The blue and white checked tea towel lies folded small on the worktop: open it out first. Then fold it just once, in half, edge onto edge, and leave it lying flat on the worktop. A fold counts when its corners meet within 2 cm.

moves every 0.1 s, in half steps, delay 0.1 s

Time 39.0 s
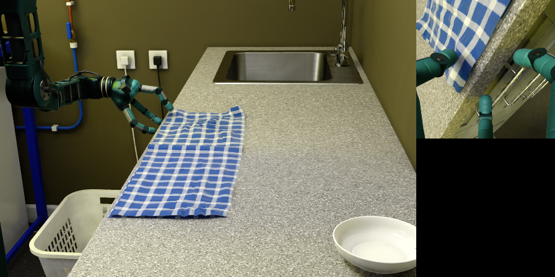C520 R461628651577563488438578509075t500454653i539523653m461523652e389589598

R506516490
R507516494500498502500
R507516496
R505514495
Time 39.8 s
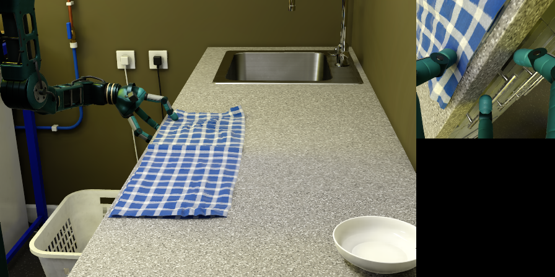C520 R463633647574567491434574508075t500454653i539523653m461523652e388589594

hold
Rt500501499
R498502500
R492502500
R486500501
R480500503t500501500
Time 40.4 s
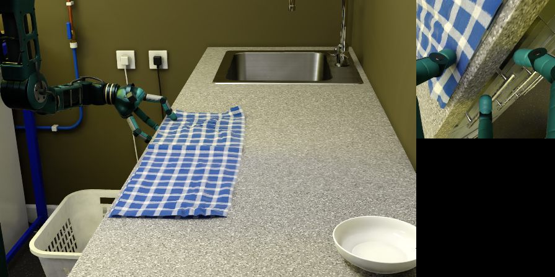C520 R462633648574567491434574508075t500453652i539523653m461523652e388589594

R476502503
R476502503
R480502503
R486502501t500502500
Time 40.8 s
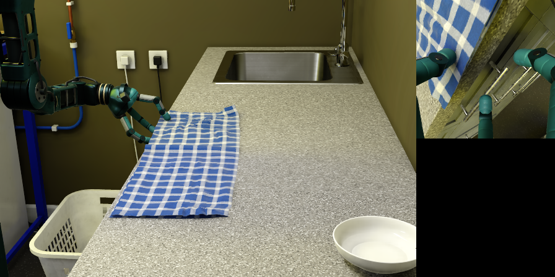C520 R458633648574567491434574508076t500453652i539523653m461523652e388589594

R492502500
hold
Rt500503500
hold
Rt500504500
R500494500t500506500i495497500m505497500
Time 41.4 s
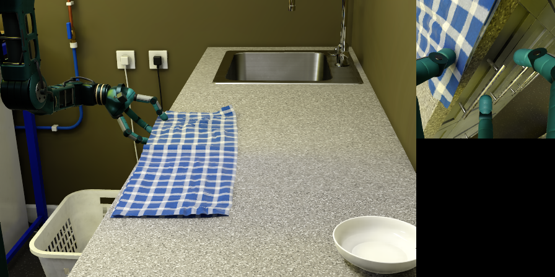C520 R456633648574567491434574508076t500452652i539523653m461523652e388589593

R500480500t500507500i490494500m510494500
R501472506499500496500t500499500i489494500m510494500
R502470518497500488500i489493500m510494500
R503476530497500480500t500504500i497499499m502499500
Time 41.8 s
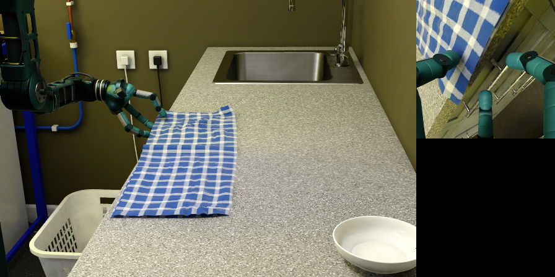C520 R456629649575565491435576508059t500456653i530517653m470517652e388589593

R505488540497500476500t500511498i495497497m504498498
R506498544496500472500t500504500i497498500m504498500
R509504541498500472500t500505501
R512504534498500474500t500508501
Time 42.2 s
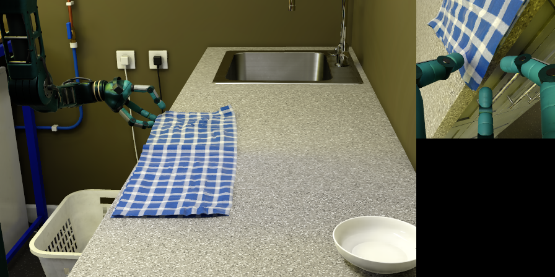C520 R457627657586550489450586506047t500462652i525514652m475515652e389589602

R514502526497500480500t500503499i497498499m503499499
R514500517499500488500t500506498i492495497m509495497
R515500511499500494500t500505500i501500500m499500500
R513500505499500496500t500503500i498499500m502499500
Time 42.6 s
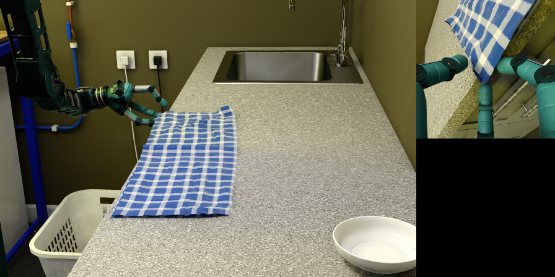C520 R461627662592538489462592505033t500470652i520511651m480511651e391587614

Rt500499501i504503502m496502502
Rt500501501i503502501
hold
Rt500502500
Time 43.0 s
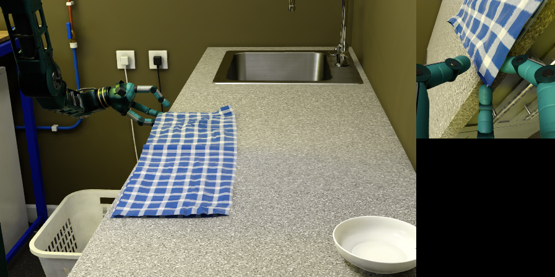C520 R462627662592537489463593505038t500471653i523513653m477513653e392587614

hold
R498504498t500506500i495497500m505497500
R493510497
R487512495500498500500t500505500i495497500m505497500
R481508490500494500500t500505500i495497500m504498500
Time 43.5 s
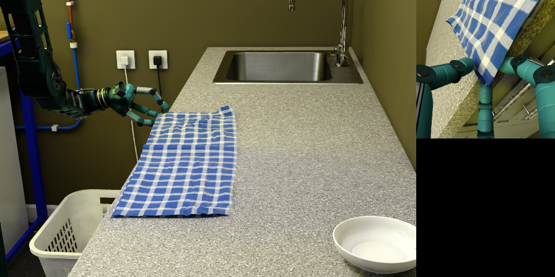C520 R461628662592537489463593504029t500477653i520511653m481511653e392587614

R482504486500494500500t500504499i495497498m505497498
R487498487500494500500t500502500i498499500m502499500
R491494490500496500500t500501500
R497490495
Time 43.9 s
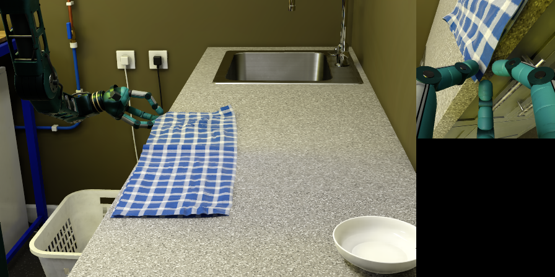C520 R458629660592537492463593503020t500481652i516509652m485509652e390588610

R500488500
R500486502
R500486500
R500486500
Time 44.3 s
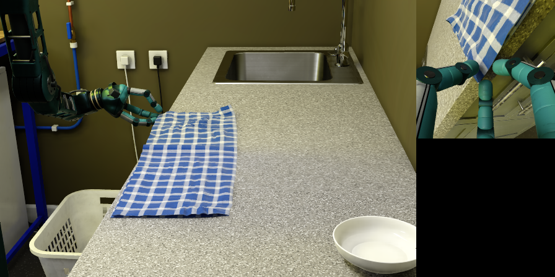C520 R457626659592538493463593503020t500482653i516509653m484509653e390589606

R500488500
R500488500
R500488500
R500490500
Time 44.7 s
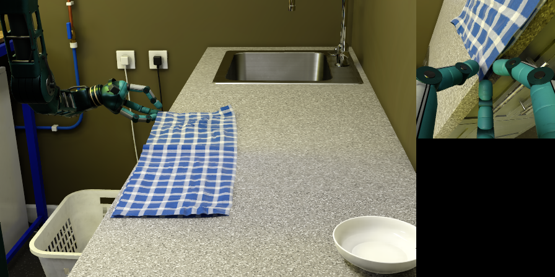C520 R457623659592538493463593503020t500482653i516509653m484509653e390589605

hold
hold
hold
R504500499
R508500500
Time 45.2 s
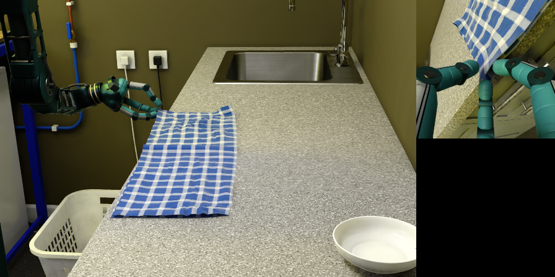C520 R457622659592537493463593503020t500482653i516509653m484509653e390589605

R510500500
R510500500
R510500500
R510498500
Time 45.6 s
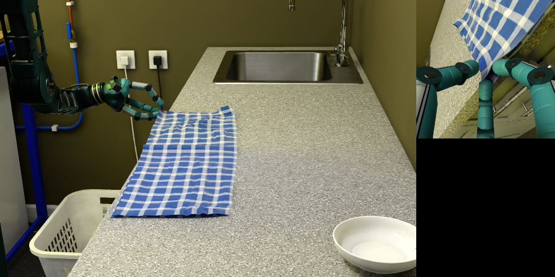C520 R459622659592538493463593503020t500482653i516509653m484509653e390589605

hold
hold
hold
R502498500501500514500
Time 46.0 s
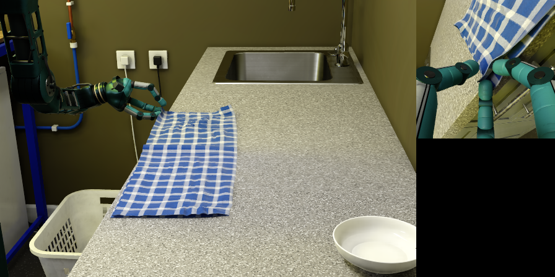C520 R460622659592538493463593503020t500482653i516509653m484509653e390589605

R504496499502500528500
R505494497504500534500
R505496497502500536500
R507496496503500538500
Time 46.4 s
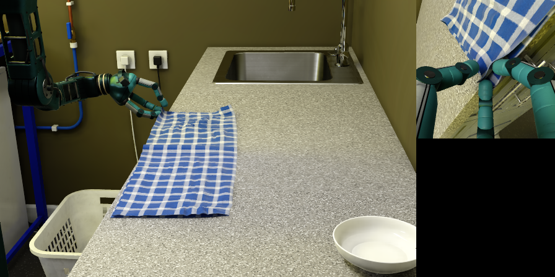C520 R461622659583555494445584504020t500482653i516509653m484509653e389589601

R510498498503500538500
R512498497503500538500
R512498497504500536500
R512498497503500532500
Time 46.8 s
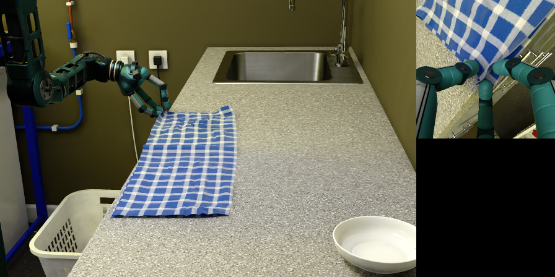C520 R463622658562578495422563506020t500482653i516509653m484509653e390589600

R512498497502500528500
R508500498503500520500
R504500499500500510500
hold
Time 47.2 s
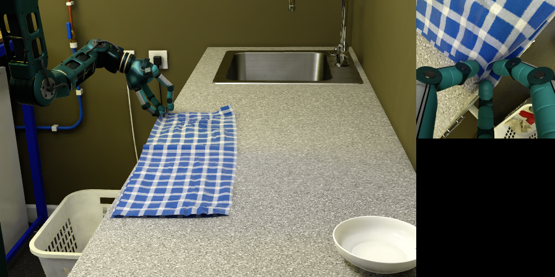C520 R464622658550586497414550506020t500482653i516509653m484509653e391589602

R502498500500500500500
R500500500
hold
R500502500500500502500
R504502499501500514500
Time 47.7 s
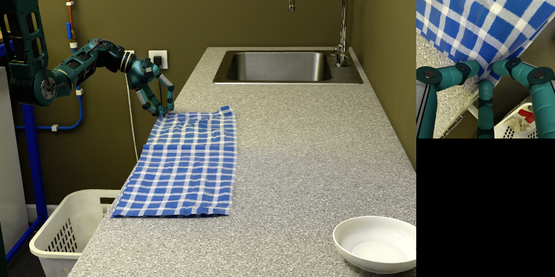C520 R464622658550587496414550506020t500482653i516509653m484509653e391589602

R508502498501500524500
R506500501500500518500
R502500502
hold
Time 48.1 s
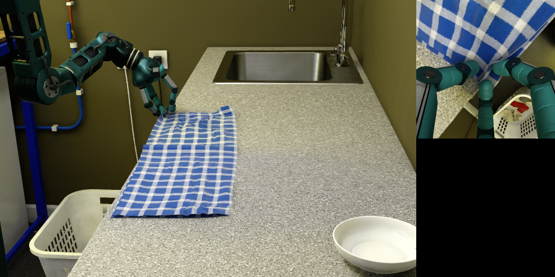C520 R465623658539592497408539507020t500482653i516509653m484509653e393589605

hold
hold
Rt500501500i498499500m502499500
Rt500505500i495497500m505497500
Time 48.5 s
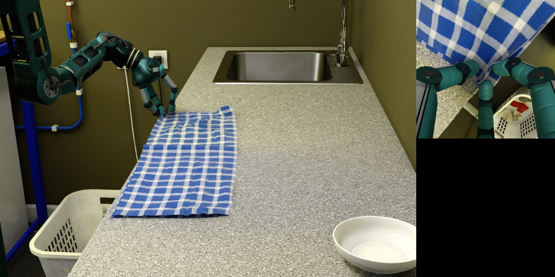C520 R465623658539592497408539507020t500482653i516509653m484509653e393589605

Rt500505500
Rt500505500i495497500m505497500
Rt500505500i495497500m505497500
Rt500505500i495497500m505497500
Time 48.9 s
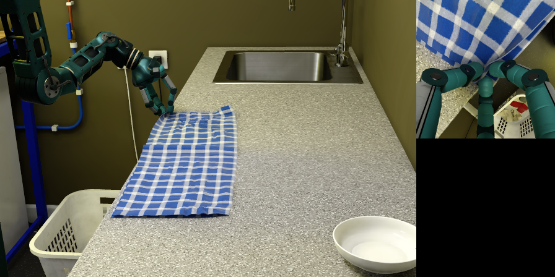C520 R465623658539592497408539507008t500488653i511506653m489506653e393589605

Rt500505500i494497499m506497499
Rt500506500i494496499m506496499
Rt500507499i493496499m507496499
Rt500502498i492496498m504498498
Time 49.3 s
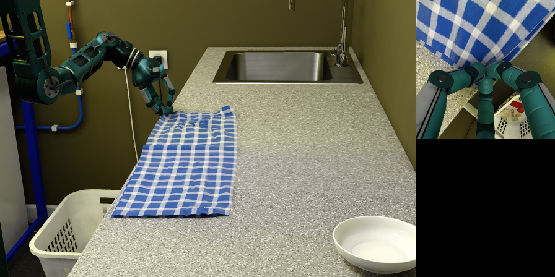C520 R465623658539592497408539507003t500490655i508505655m492505655e393589605

Rt500508496i491495495m509495495
Rt500514494i486492491m515491491
Rt500517492i482490488m520489488
Rt500517491i481489487
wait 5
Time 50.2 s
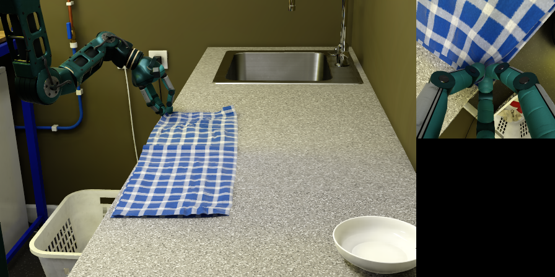C520 R465623658539592497408539507000t500491654i507504654m492504655e393589605

Rm520489487
hold
R502498500
R508486500
R518472500
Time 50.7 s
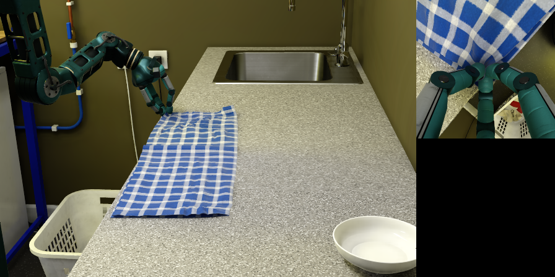C520 R465623658539592497408539506000t500491654i507504654m493504655e393588605

R528458498
R534452498
R524466499
R510486500
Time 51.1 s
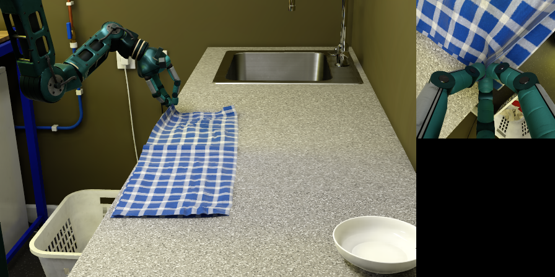C520 R471614658539592497408539507000t500491654i507504654m493504655e397588609

hold
hold
hold
hold
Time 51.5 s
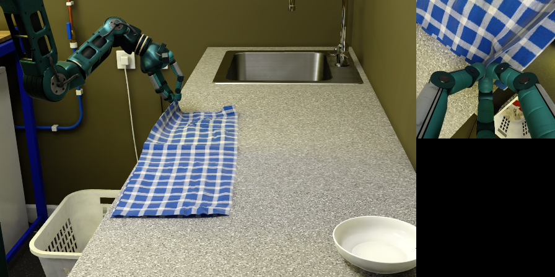C520 R471613658539592497408539507000t500491654i507504654m493504655e397588609

hold
R519482494
R540462485502500502500
R557446479503502503500
R565440477
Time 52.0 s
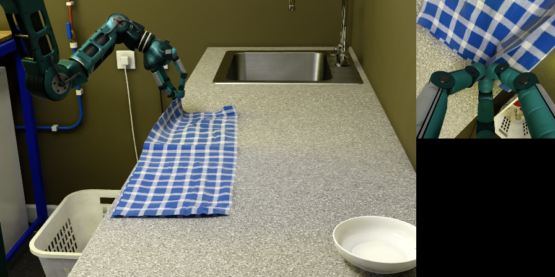C520 R475610656539592497408539507000t500491654i507504654m493504655e399587610

R568436476502502502500
R568434476502502502500
R568432476502502502500
R568434474
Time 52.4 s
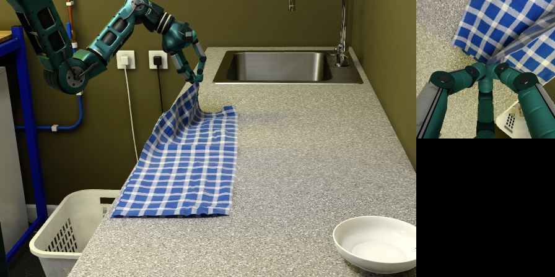C520 R489597651537593499407537509000t500491654i507504654m493504655e410584616

R568436474502500502500
R570438476502502502500
R577448478502502502500
R584464483502502502500i482490488
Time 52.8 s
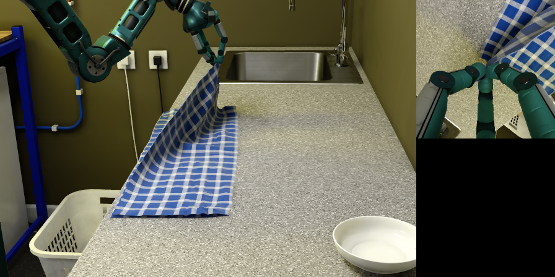C520 R504583646535594500407535510000t500491654i507504654m493504655e424578621

R590488488504502499500
R593506493505502497500
R593518495507502496500
R590520498507502496500
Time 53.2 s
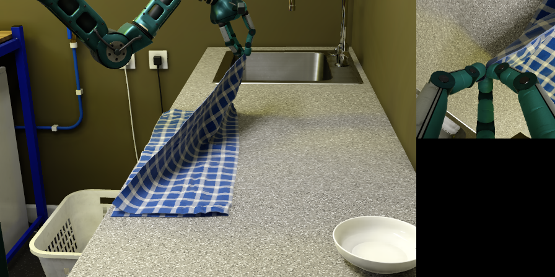C520 R522579643535594501407534512000t500491654i507504654m493504655e437570621

R582518498505502495500
R567514499505502495500
R539510501
hold
